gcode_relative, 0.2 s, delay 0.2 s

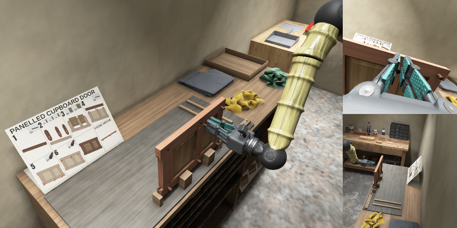R 817 55 295, 95 -33 0, -33 -95 1, 11. Base. Camera 680 794 918, 30 -73 -61, -93 -38 0

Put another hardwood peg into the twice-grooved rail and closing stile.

G91 G1 X10.3 Y-2.6 Z-0.3 A0.0 B0.0 C0.0 S0.0
